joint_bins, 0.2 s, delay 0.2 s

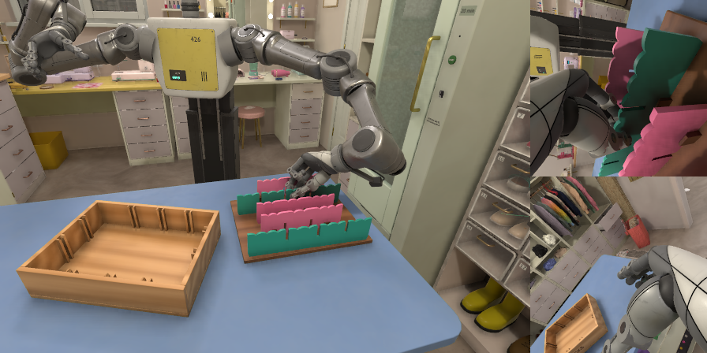R joints 31 69 9 143 -116 85 -52, 488 -211 346, 50 75 -42, 76 -62 -20, 104, tips 9 -10 133, 25 112 135, 7 113 135, -11 113 131. L joints 59 67 -87 45 -31 103 -12, 589 434 59, 25 -63 -73, 93 36 0, 2, tips 17 -40 135, 26 -59 136, 7 -58 136, -10 -43 72. Torso joints 719. Base. Camera 1222 444 454, -87 -12 -49, -14 99 1

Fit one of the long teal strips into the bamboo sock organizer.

128 128 128 128 128 128 128 255 128 128 128 128 128 128 128 128 128 128 128 128 129 129 128 129 128 129 129 0 127 129 129 128 128 128 128 128 128 128 128 126 128 128 128 128
